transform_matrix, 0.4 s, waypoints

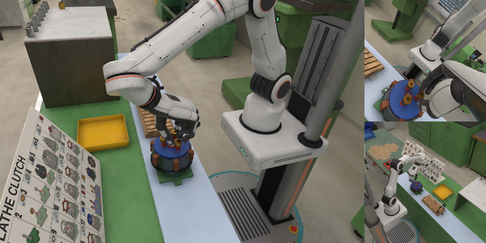R 457 118 989, -7 -1 -100, -98 -21 7, 19, tips 22 49 176, 34 86 178, 9 91 178, -14 59 83, -31 58 74. Base. Camera 643 704 1498, -26 -77 -59, -95 30 4
matrix: 0.206 -0.976 -0.072 0.457 -0.979 -0.206 -0.010 0.118 -0.005 0.072 -0.997 0.989; gripper: 0.019; thumb: 0.022 0.049 0.176; index: 0.034 0.086 0.178; middle: 0.009 0.091 0.178; ring: -0.014 0.059 0.083; little: -0.031 0.058 0.074
base: 0.000 0.000 0.000

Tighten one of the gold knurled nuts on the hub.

matrix: 0.920 -0.392 -0.024 0.456 -0.393 -0.917 -0.073 0.120 0.006 0.076 -0.997 0.991; gripper: 0.026; thumb: 0.022 0.044 0.176; index: 0.034 0.090 0.178; ring: -0.014 0.056 0.088; little: -0.030 0.057 0.079
